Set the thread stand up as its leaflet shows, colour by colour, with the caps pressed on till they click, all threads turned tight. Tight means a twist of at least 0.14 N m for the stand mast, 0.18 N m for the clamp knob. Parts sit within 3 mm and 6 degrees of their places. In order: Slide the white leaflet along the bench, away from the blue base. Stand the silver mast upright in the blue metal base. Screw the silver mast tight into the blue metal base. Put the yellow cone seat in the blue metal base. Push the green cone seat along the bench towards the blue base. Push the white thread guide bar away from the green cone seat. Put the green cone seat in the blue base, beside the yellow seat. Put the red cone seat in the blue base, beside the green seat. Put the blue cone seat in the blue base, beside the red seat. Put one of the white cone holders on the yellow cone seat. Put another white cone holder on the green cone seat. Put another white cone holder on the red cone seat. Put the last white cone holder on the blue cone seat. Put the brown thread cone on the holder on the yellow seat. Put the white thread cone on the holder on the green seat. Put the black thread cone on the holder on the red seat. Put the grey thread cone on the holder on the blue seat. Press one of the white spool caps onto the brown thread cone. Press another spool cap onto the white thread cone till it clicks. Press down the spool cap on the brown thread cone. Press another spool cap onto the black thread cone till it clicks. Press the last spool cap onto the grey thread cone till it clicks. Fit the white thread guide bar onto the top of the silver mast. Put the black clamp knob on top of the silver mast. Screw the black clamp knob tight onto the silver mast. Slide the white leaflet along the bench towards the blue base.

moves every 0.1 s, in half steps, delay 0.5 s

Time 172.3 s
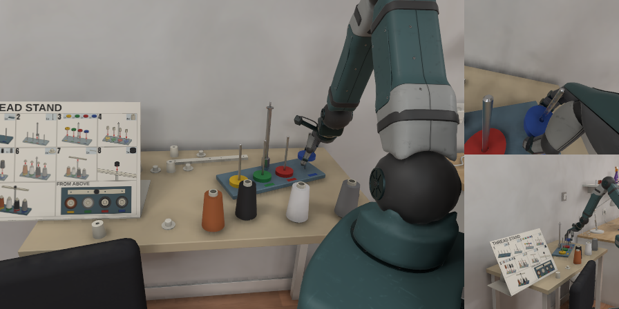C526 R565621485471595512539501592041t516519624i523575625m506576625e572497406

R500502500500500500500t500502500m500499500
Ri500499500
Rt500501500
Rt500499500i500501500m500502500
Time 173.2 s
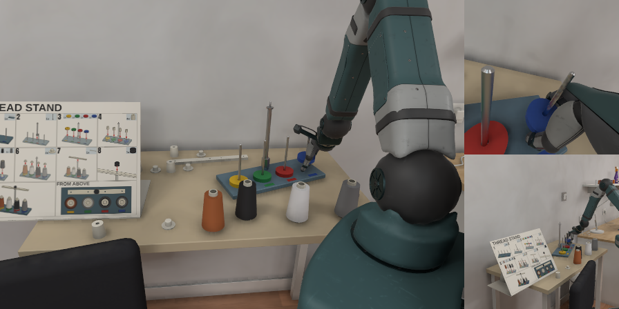C526 R566625485472595512539500592034t515522624i524571625m506570624e572499408

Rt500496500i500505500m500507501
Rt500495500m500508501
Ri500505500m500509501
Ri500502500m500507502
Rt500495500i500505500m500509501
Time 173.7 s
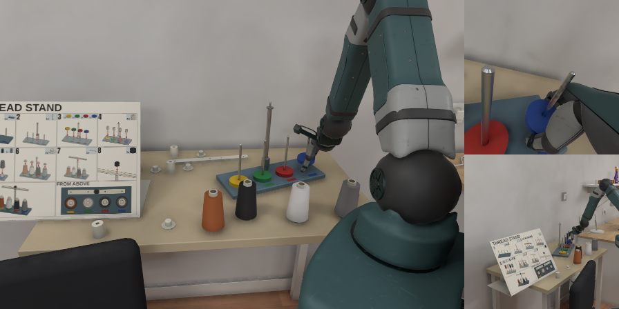C526 R566625485472595512539500592038t515520624i524573625m506573624e572499408

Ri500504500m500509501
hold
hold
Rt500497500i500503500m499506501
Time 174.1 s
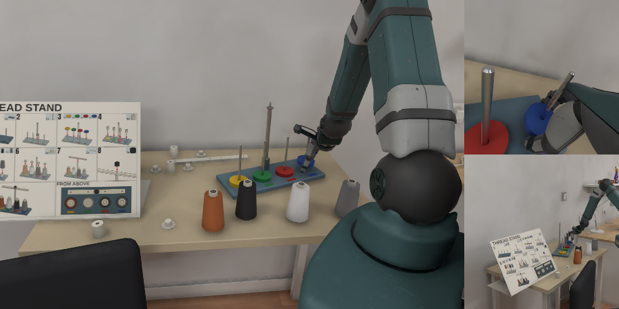C526 R566625485472595512539500592049t515515624i524579625m506579624e572499408

Rt500497500
hold
hold
Rm500502501
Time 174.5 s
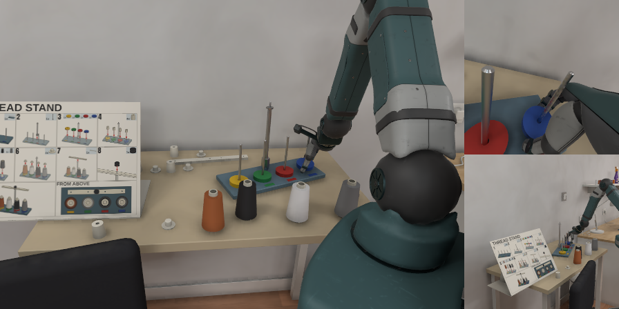C526 R566625485472595512539500592058t515511624i524583625m507586625e572499408

Rm500501501
hold
Rm499500500
hold
R498500499m499499500
R498482499
R496458501m500498500
R489424503500498500500
R479402502500494500500t500506500i500494500m501494500
R465390504501490498500i500489500m500488500
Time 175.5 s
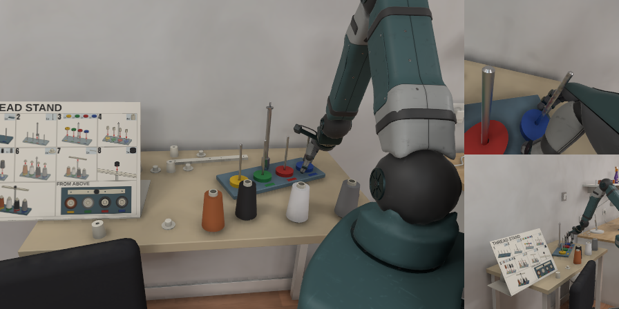C526 R566625485472595512539500592064t515508624i524585625m506589625e572499408

R455390505499488498500i500495500
R448392508499486498500t500504500i500495500m500494499
R439394507499484498500t500504500m500497499
R434398505499480496500t500504500m500499500
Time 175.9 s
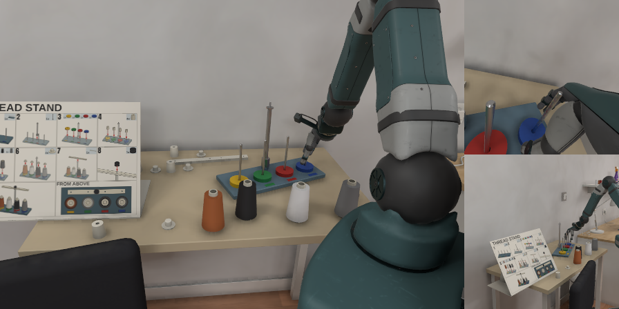C526 R564611485472595512538500593061t515509624i524584625m506586626e571491399

R426402505499478496500t500499500i500499500
R421410506499478496500t500504500i500498500m500498500
R415420506500476494500t500502500i500499500m501500500
R406450508500472492500t500504500i500498500m500498500
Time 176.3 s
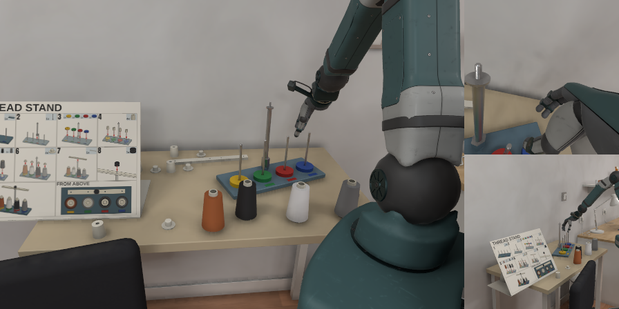C526 R554589486472596509529500596045t515515624i524576625m506575625e569484385

R396486505500470492500t500501500i500501500m500501500
R390524505500468492500
R387544502501466490500t500499500
R387556500503466490500
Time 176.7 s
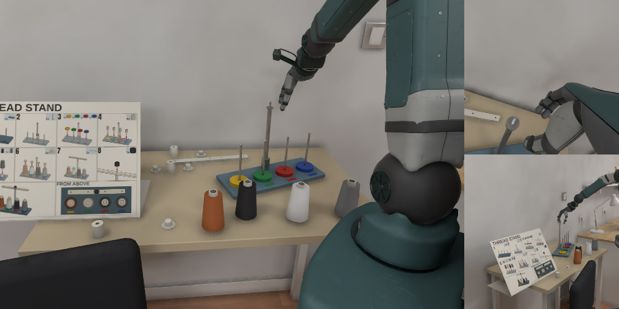C526 R539570487476597504513499599041t515518624i524574625m506574625e566482378

R388560498503468490500
R390560497503468490500
R391560495503468490500
R390560492502470492500
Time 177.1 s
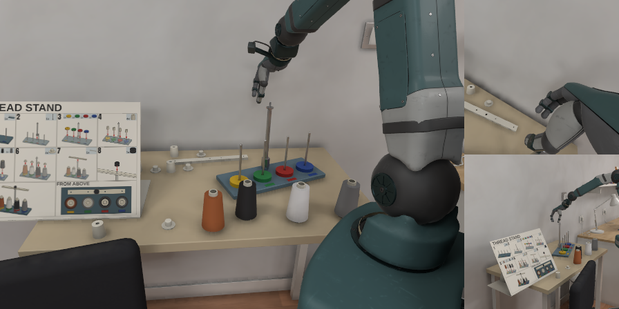C526 R518572488482598499490499600041t515519624i524575625m506575625e560485384

R390560491504470493500
R391560489504470493500
R393562487504472493500
R393562487504474495500
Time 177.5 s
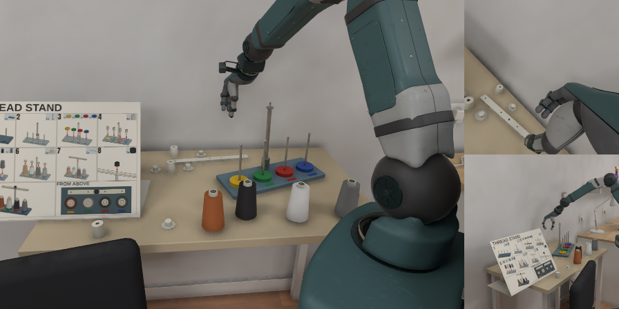C526 R497584488490599498467499594041t515519624i524575625m506575625e550491394

R398562487504476495500
R416564488503482497500
R439564488502488499500
R465556492502492501500
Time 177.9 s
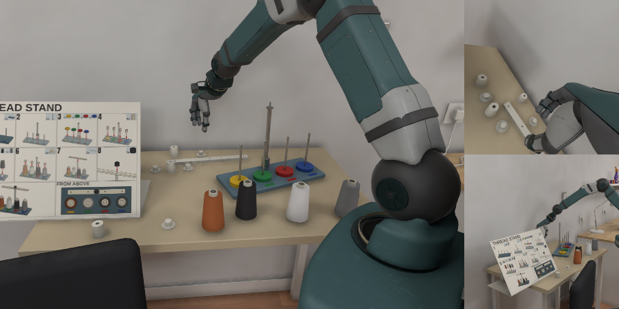C526 R475597486497600498448500586041t515519624i524575625m506575625e538501401

R483542495
R494522498
R498508499
R500500500500500500500
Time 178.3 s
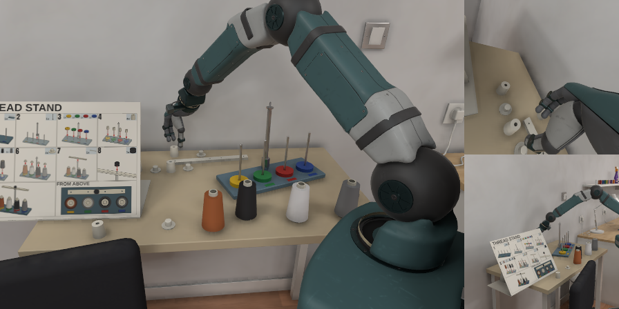C526 R458610484500600500437500578041t515519624i524575625m506575625e528512405

hold
hold
R500516500
R500532500
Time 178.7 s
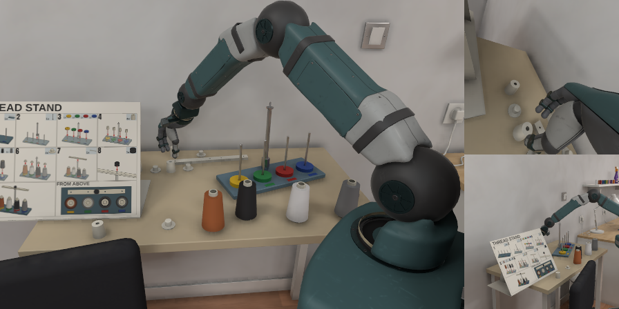C526 R456615483500600500436500577041t515519624i524575625m506575625e525516407

R500542500
R500538500t500505500i500495500m500495500
R500532500
R500524500i500495500m500495500
R500514500t500504500i500495500m500495500
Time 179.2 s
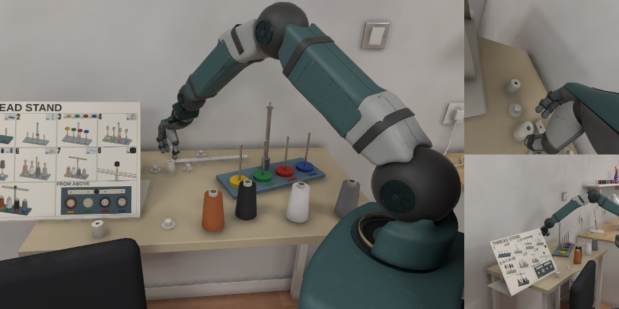C526 R456619483500600500436500577041t515519624i524575625m506575625e525517407

Rt500504500i500495500m500495500
Ri500495500m500495500
Rt500504500i500495500m500495500
Rt500504500i500495500m500495500
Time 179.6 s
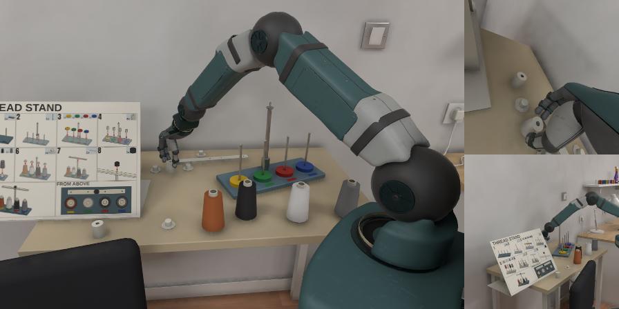C526 R456625484500600500436500577032t515523624i524570625m506570625e523521409

Rt500499500i500495500m500499500
Rt500501500i500499500m500499500
Rt500506499i499499499m500498499
R500496500t500508498m500497499
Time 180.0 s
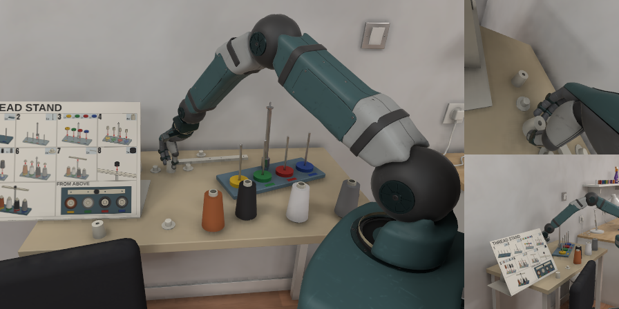C526 R456626483500600500436500577023t515527624i524564625m506564625e523521409

R502482499t500506499m500498499
R509462497t500506499i500497500m500497499
R531442488500502500500
R550430479500504500500i500497499
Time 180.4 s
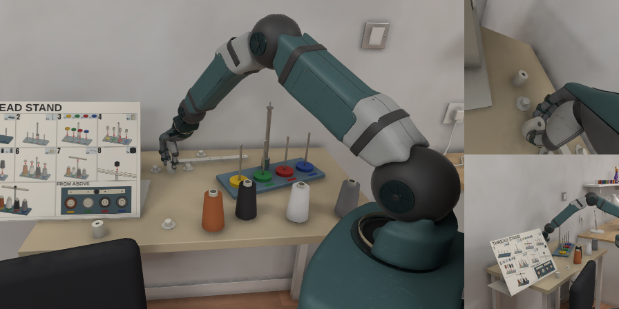C526 R456626483500600500436500577021t515526625i524562626m506563626e523521409

R569430470500506500500
R581434466498508499500t500507498m500496498
R585438465498510499500t500508498i499497499
R585438465498508499500
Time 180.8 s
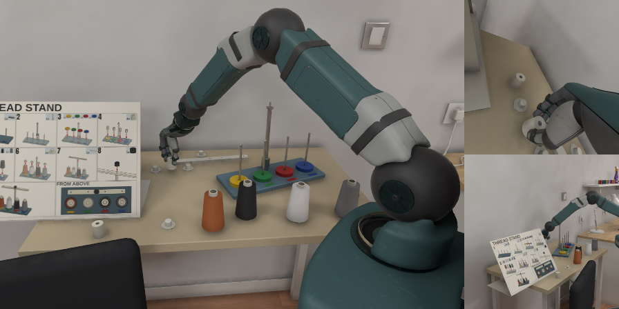C526 R458619482500600500436500577020t515528625i524562626m507563626e526516407

R588440463499508498500
R588440463499510498500
R588440463498510499500
R588440463500510500500
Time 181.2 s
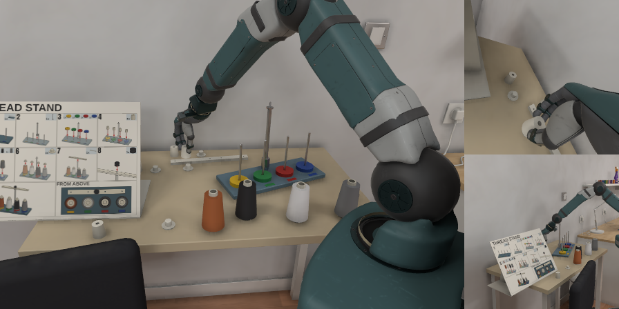C526 R474606476499600500440499580019t515528624i524562625m507563625e536500398

R585444467500510500500
R578450469498510499500
R566468474498510499500
R552488480498508499500
